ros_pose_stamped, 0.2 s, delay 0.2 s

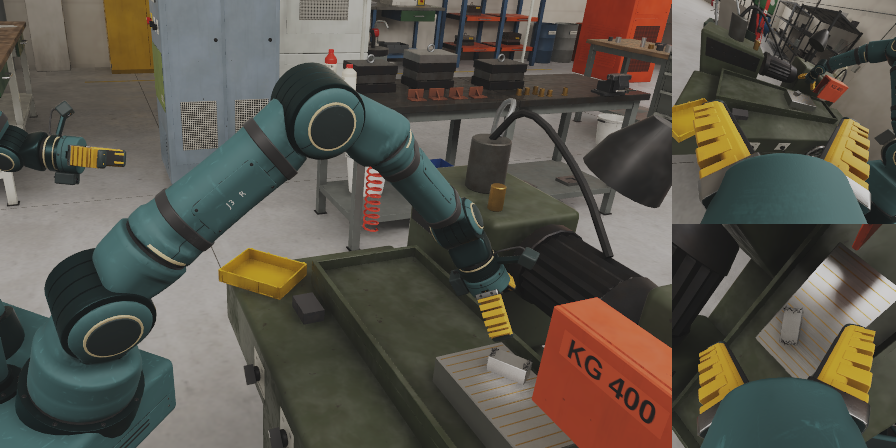R 492 -645 184, 19 -52 -83, -98 -12 -15, 87. L 406 100 355, 43 -90 -7, -85 -43 31, 87. Camera -409 -683 732, 84 34 -42, 39 -92 5
right_pose: {position: {x: 0.4924, y: -0.6450, z: 0.1838}, orientation: {x: 0.702, y: -0.651, z: 0.257, w: 0.131}}
right_gripper: {position: 0.0870}
left_pose: {position: {x: 0.4059, y: 0.1001, z: 0.3553}, orientation: {x: 0.673, y: -0.287, z: 0.511, w: 0.451}}
left_gripper: {position: 0.0870}

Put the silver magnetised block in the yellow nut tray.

right_pose: {position: {x: 0.5027, y: -0.6444, z: 0.1370}, orientation: {x: 0.636, y: -0.704, z: 0.226, w: 0.220}}
right_gripper: {position: 0.0871}
left_pose: {position: {x: 0.4057, y: 0.0998, z: 0.3556}, orientation: {x: 0.673, y: -0.287, z: 0.511, w: 0.452}}
left_gripper: {position: 0.0872}
